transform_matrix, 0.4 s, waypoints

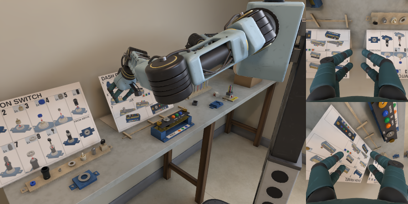R 475 -121 1062, 43 35 -83, -62 79 1, 59, tips 19 -38 131, 19 38 131, -19 37 131, -19 -38 131. L 542 240 1071, 53 -14 -84, 26 97 0, 20, tips 19 18 131, 19 -18 131, -19 -18 131, -19 18 132. Base. Camera -14 891 1454, 46 -77 -44, -86 -51 1
right matrix: -0.659 -0.616 0.432 0.475 -0.510 0.788 0.345 -0.121 -0.553 0.007 -0.833 1.062; gripper: 0.059; thumb: 0.019 -0.038 0.131; index: 0.019 0.038 0.131; middle: -0.019 0.037 0.131; ring: -0.019 -0.038 0.131
left matrix: -0.810 0.262 0.525 0.542 0.219 0.965 -0.143 0.240 -0.544 0.000 -0.839 1.071; gripper: 0.020; thumb: 0.019 0.018 0.131; index: 0.019 -0.018 0.131; middle: -0.019 -0.018 0.131; ring: -0.019 0.018 0.132
base: 0.000 0.000 0.000

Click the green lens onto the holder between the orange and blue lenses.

right matrix: -0.687 -0.574 0.445 0.482 -0.480 0.819 0.315 -0.129 -0.545 0.003 -0.838 1.071; gripper: 0.060; middle: -0.019 0.038 0.131
left matrix: -0.810 0.262 0.525 0.542 0.220 0.965 -0.142 0.241 -0.544 0.000 -0.839 1.071; thumb: 0.018 0.018 0.132
